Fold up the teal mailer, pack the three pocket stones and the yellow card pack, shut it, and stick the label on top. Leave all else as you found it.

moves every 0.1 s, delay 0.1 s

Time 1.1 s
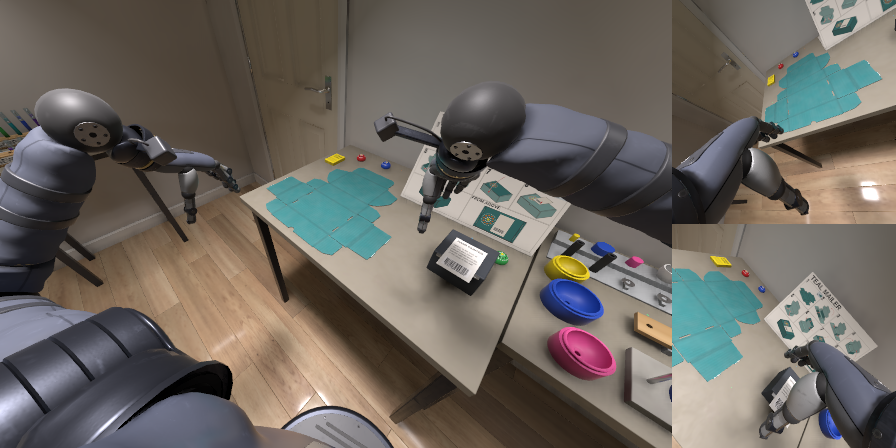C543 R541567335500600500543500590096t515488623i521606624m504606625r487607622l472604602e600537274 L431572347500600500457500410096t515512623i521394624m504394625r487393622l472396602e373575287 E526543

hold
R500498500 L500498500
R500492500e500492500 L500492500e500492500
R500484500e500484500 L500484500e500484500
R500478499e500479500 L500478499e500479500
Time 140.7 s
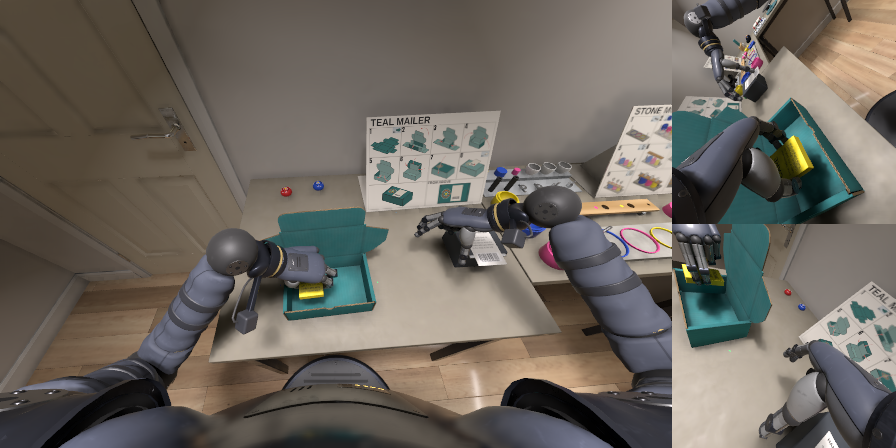C553 R561618325487598488429500571096t515488623i523606624m507606625r490540566l478539560e618597248 L482622303497599517401499489050t516486624i524421625m507421625r490457556l478458551e409622258 E500553

hold
hold
hold
hold
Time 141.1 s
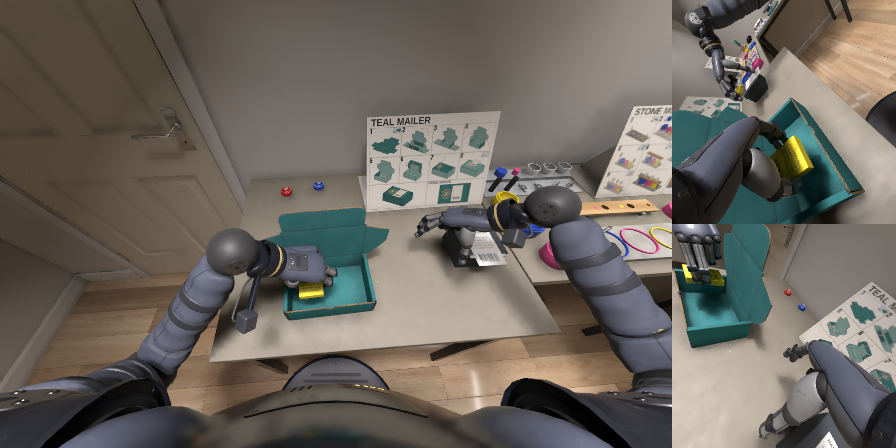C553 R561617325487598488429500571096t515488623i523606624m507606625r490540566l478539560e618597248 L482622303498599517401500489050t516486624i524421625m507421625r490457556l478458551e409622258 E500553

hold
hold
L500500501t500485498m499508499
hold
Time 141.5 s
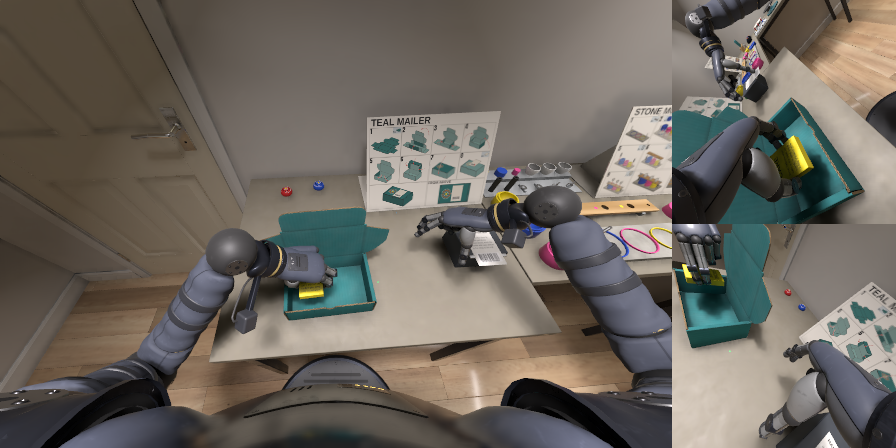C553 R561617325487598488429500571096t515488623i523606624m507606625r490540566l478539560e619597249 L482622303498599517401500489050t516486624i524421625m507421625r490457556l478458551e409622258 E500553

L500500500
hold
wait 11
Lt499485498
hold
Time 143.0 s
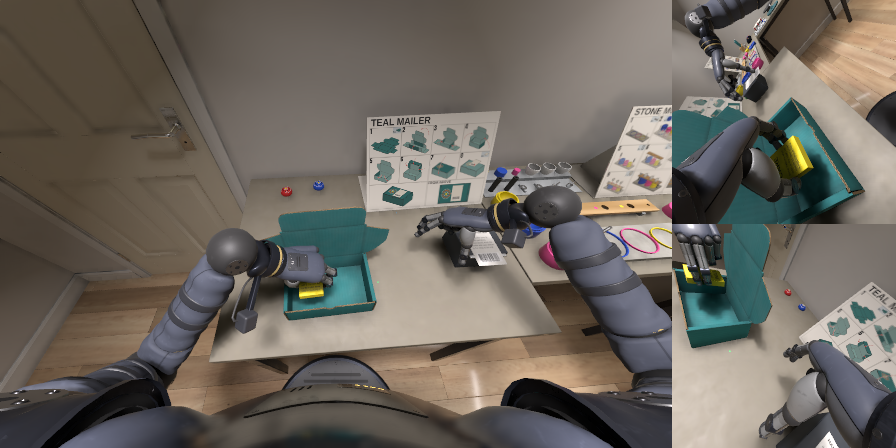C553 R561617325487598488429500571096t515488623i523606624m507606625r490540566l478539560e619597249 L482622303498599517401500489050t516486624i524421625m506421625r490457556l478458551e409622258 E500553

hold
hold
hold
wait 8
L500521500
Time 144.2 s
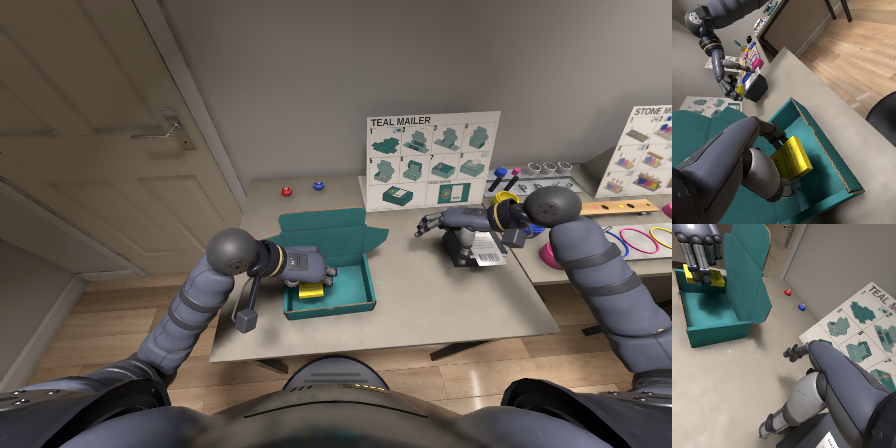C553 R561617325487598488429500571096t515488623i523606624m507606625r490540566l478539560e618597249 L482622303498599517401500489050t515486624i524421625m506421625r490457556l478458551e409622258 E500553

L499542501
L499547500
L500539500t502485498e495502475
L500527500e498502483
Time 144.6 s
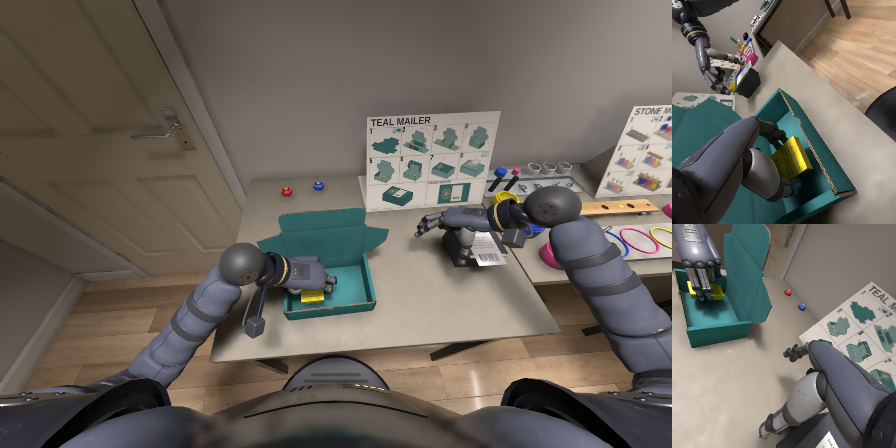C553 R561617325487598488429500571096t515488623i523606624m507606625r490540566l478539560e619597249 L482636304498599517401500489050t515486624i524421625m506421625r490457556l478458551e406623249 E500553

L500516500e499501490
L500508500
L500504500t500489499i499506500m500506499
L500501500t500496500i500502500m500502500
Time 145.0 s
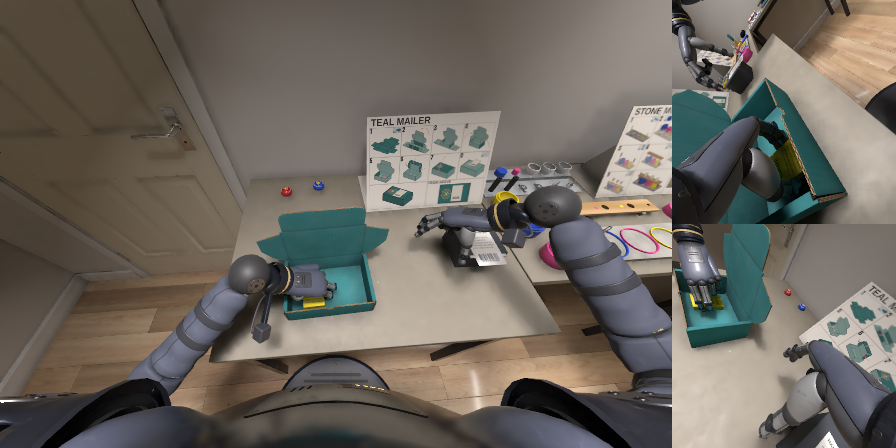C553 R561617325487598488429500571096t515488623i523606624m507606625r490540566l478539560e618597249 L482644304498599517401500489050t516486624i524421625m506421625r490457556l478458551e405623244 E500553

Lt500501500i500499500m500499500
Lt500502500i500498500m500498500
Lt500503500i500497500m500497500
Lt500504500i500496500m500496500
Lt500507500i500490500m500491500r500502504l501502502
Li500490500m500493500r500501504l500501503
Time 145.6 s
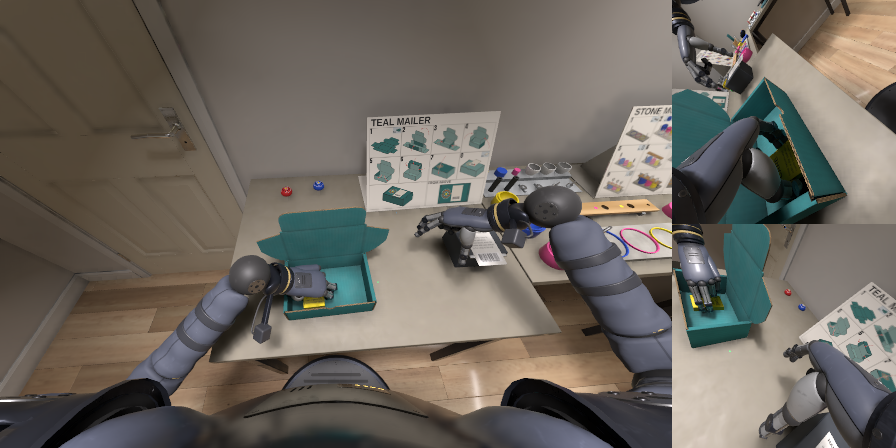C553 R561617325487598488429500571096t515488623i523606624m507606625r490540566l478539560e619597249 L482645304498599517401500489056t516490624i524419625m506419626r490457556l478458551e405623244 E500553

Li500493500r500502507l501502506
Li500499500r500500504
Li500502500r500500504l500500503
Lr500500502l500500502
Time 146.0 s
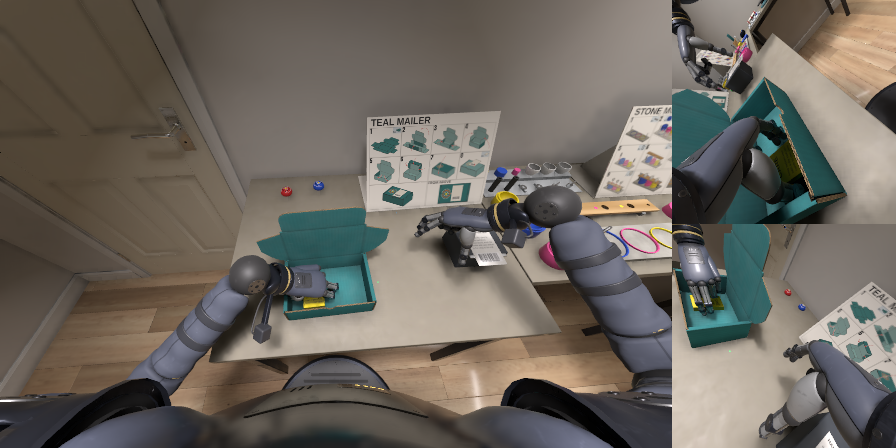C553 R561617325487598488429500571096t515488623i523606624m507606625r490540566l478539560e618597249 L482645304498599517401500489071t515496624i524409625m506411626r490459562l479461557e405623244 E500553

Lr500500502
L500498500
L500495500r500501501l501500501
L500487500r500501501
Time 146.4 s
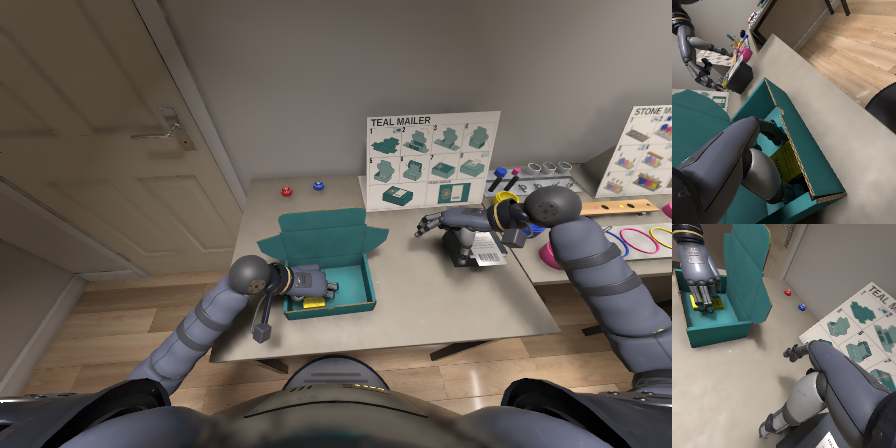C553 R561617325487598488429500571096t515488623i523606624m507606625r490540566l478539560e618597249 L482644304498599517401500489070t515496624i524411625m506411626r490459565l478461559e405623244 E500553

L500478499
L500469499r500500501
L500463500
L499460501e509499526
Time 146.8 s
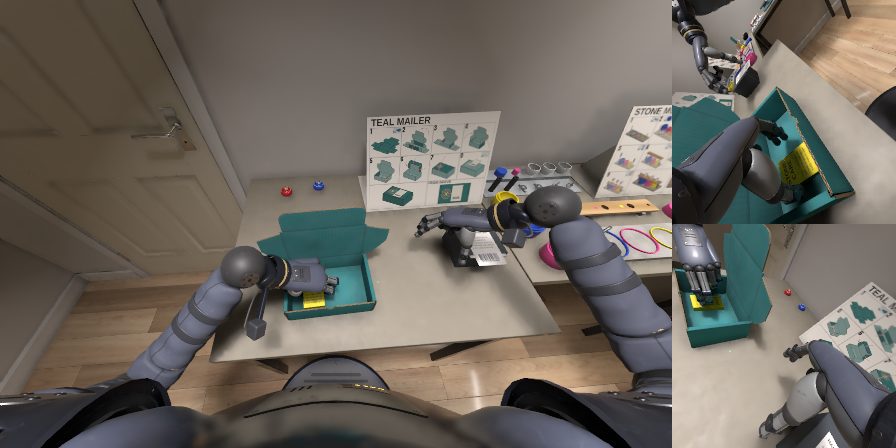C553 R561617325487598488429500571096t515488623i523606624m507606625r490540566l478539560e619597249 L482633303498598517401500489070t515496624i524411625m506411626r490460566l479461559e406623249 E500553

L499463500
L500477499
L500492500
hold
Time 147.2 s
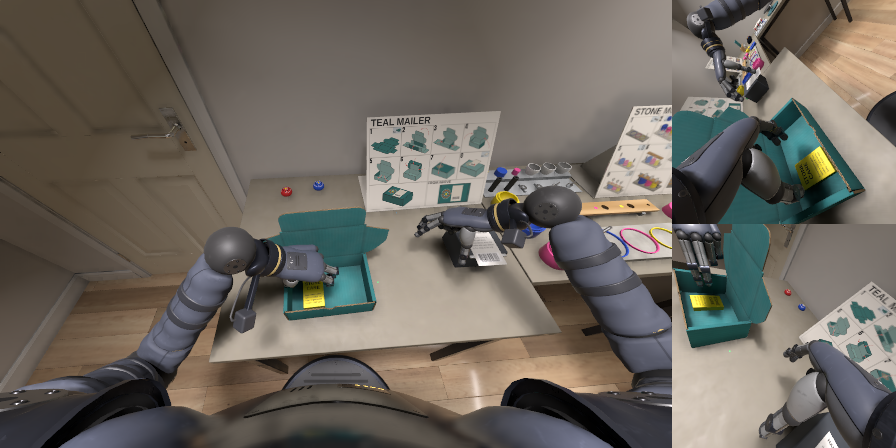C553 R561617325487598488429500571096t515488623i523606624m507606625r490540566l478539560e618597248 L481621303498598517401500489070t515496624i524411625m506411626r490459566l479461559e409622259 E500553

hold
hold
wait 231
L478500498t500495500i500505500m500505500
L455501496
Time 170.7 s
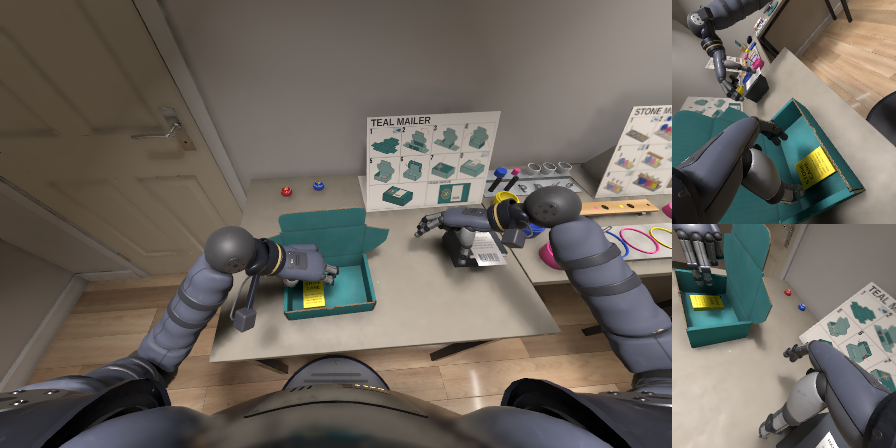C553 R561617325487598488429500571096t515488623i523606624m507606625r490540566l478539560e618597249 L481621304498599517401500489070t515496624i524411625m506411626r490459566l479461559e409622259 E500553

L445502495t499495500i500505500m500505500e455483464
L445502495t500497500i500501500m500502500e460480461
L446502495t500490500i499505500m500505499r500500498l500500499e463477460
L447502495t500497500i500502500m500502500r500501500l500501500e468475460
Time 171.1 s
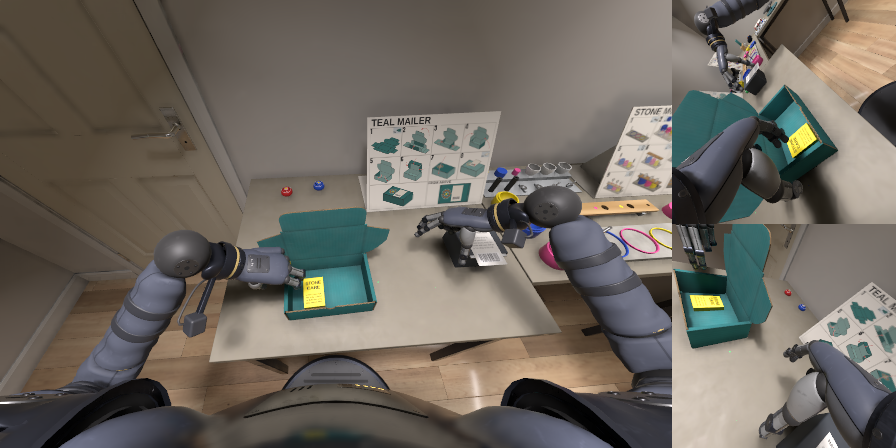C553 R562617325487598488429500571096t515488623i523606624m507606625r490540566l478539560e619597249 L461622302499599517401501489060t515491624i524416625m506416626r490459566l479461559e392615246 E500553

L447502496t500501500i500501500m500499500l500500501e475477462
L446502497i500498500r500500501l500500501e482479466
L449501504e488484478
L455501515500500501500
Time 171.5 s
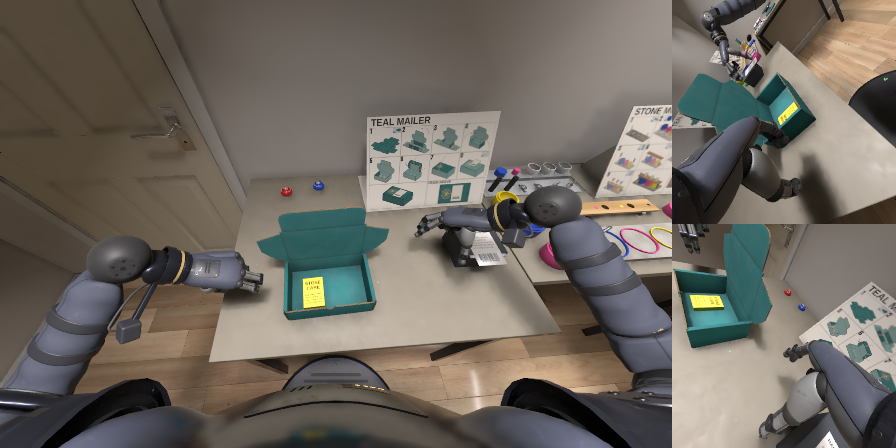C553 R561617325487598488429500571096t515488623i523606624m507606625r490540566l478539560e618597249 L441622300499599517401501489055t515488624i524418625m506418625r490460566l479461560e380605229 E500553

L470501533
L484501547
L492500554e498499551
L496500554e505502551
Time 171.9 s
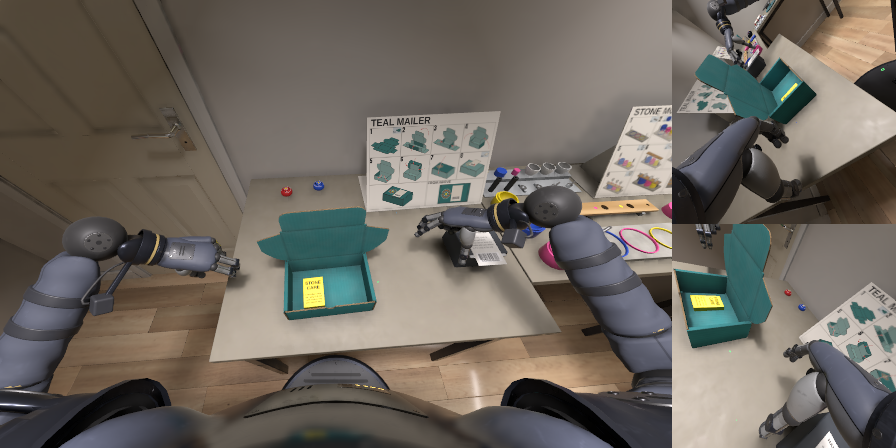C553 R561617325487598488429500571096t515488623i523606624m507606625r490540566l478539560e619597249 L424623312499599517401500489058t515490624i523417625m506417625r490460566l478461560e377602236 E500553

L502501553501494500500
L507504553501488500500
L514506552500485500500
L519507551501484500500
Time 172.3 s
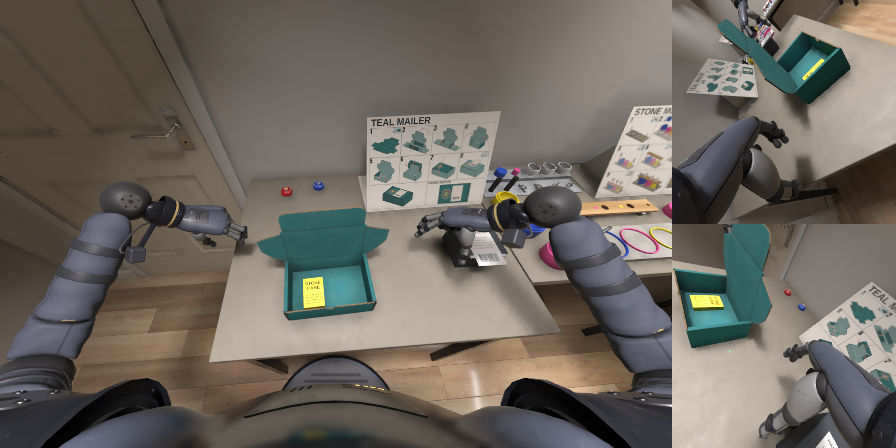C553 R561617325488598488429500571096t515488623i523606624m507606625r490540566l478539560e619597248 L424623332498599517401500484058t515490624i523417625m506417625r490460566l478461560e381603256 E500553

L522508550501484500500
L522508549501484500500
L522507549501485500500
L522508550501485500500
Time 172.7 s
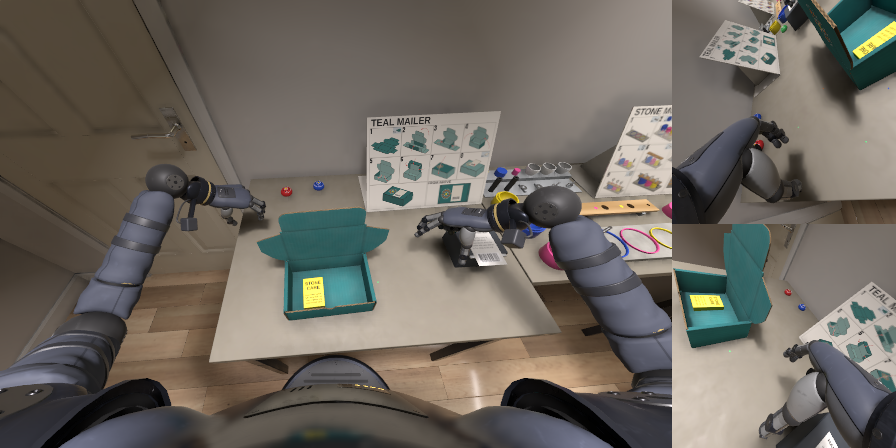C553 R561617325488598488429500571096t515488623i523606624m507606625r490540566l478539560e619597248 L432627357493599515409500459058t515490624i523417625m506417625r490460566l478461560e391606272 E500553

L521508550501484500500e535501534
L521508550501484500500
L522508550501484500500
L522508550501485500500
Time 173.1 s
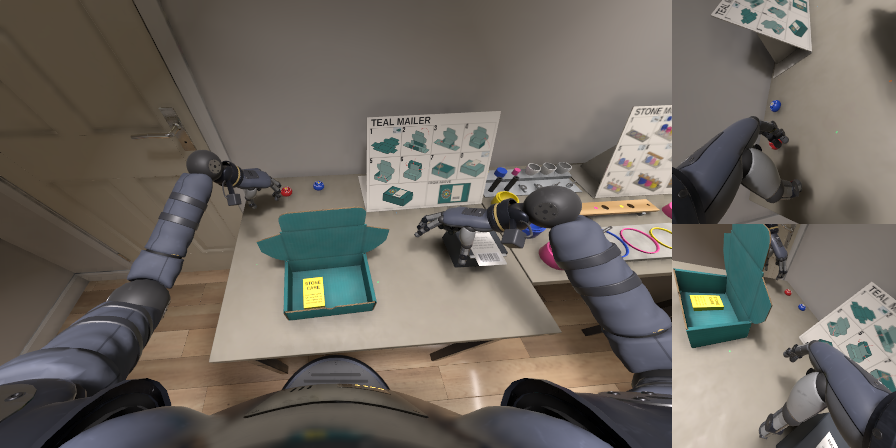C553 R561617325487598488429500571096t515488623i523606624m507606625r490540566l478539560e619597248 L440630378490599513420500440058t515490624i523417625m506417625r490460566l478461560e405605287 E500553

L522508550501485500500
L521507546501485500500
L514505529
L506502510501496500500
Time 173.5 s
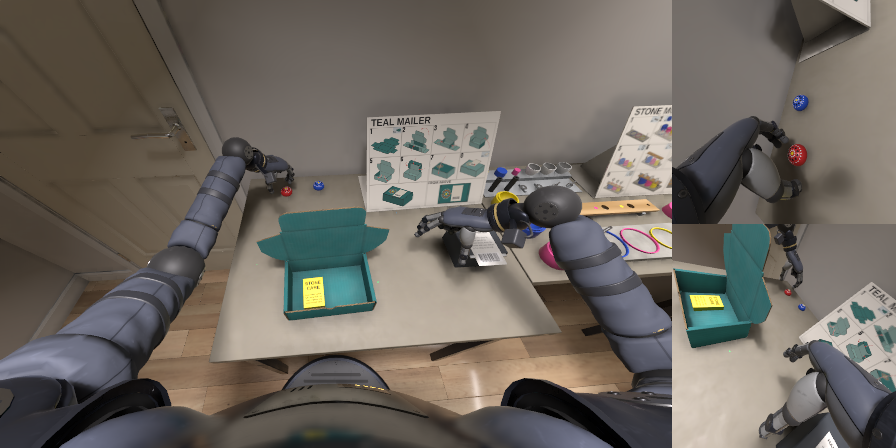C553 R561617325488598488429500571096t515488623i523606624m507606625r490540566l478539560e619597248 L449633399487599510435499424058t515490624i523417625m506416625r490460566l478461560e420598301 E500553

L501500500501499500500
hold
hold
L500501500
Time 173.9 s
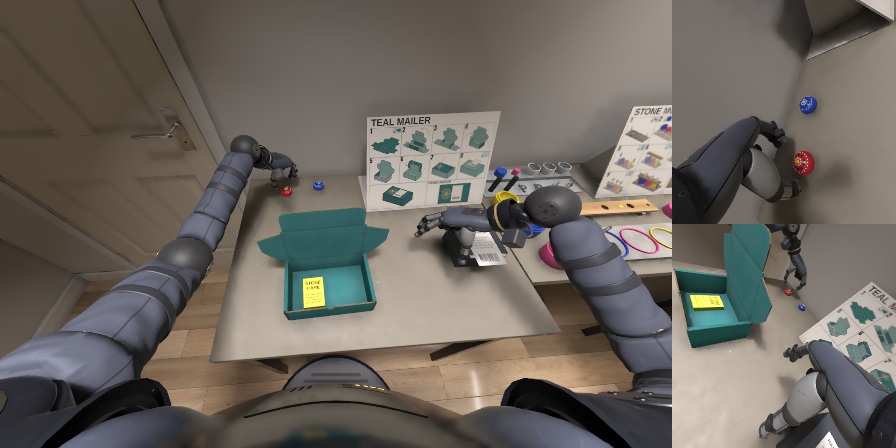C553 R561617325488598488429500571096t515488623i523606624m507606625r490540566l478539560e619597249 L450633402487599511437500422058t515490624i523417625m506416625r490460566l478461560e423597303 E500553

hold
hold
hold
L500500500
